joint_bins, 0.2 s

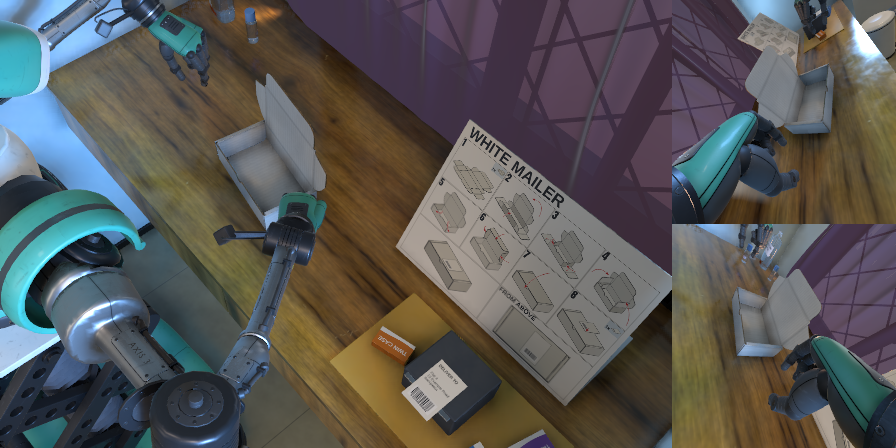R joints 53 105 -60 136 96 -27 -13, 399 -260 138, 11 10 -99, 75 64 15, 24, tips 15 20 124, 15 74 126, 6 43 74, -10 40 66, -22 39 60. L joints 39 38 -17 104 78 -84 -39, 507 161 140, 4 -13 -99, -34 93 -13, 25, tips 15 -20 124, 15 -74 125, 6 -44 74, -10 -40 66, -22 -39 59. Torso joints 210. Base. Camera -24 -784 1185, 39 39 -84, 71 -71 0

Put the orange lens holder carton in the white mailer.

128 127 129 128 127 127 129 64 128 128 128 128 128 128 128 128 128 128 128 128 128 128 128 127 130 130 126 130 128 126 66 128 128 128 128 128 128 128 128 128 128 128 128 128 128 128 128 127 125 127
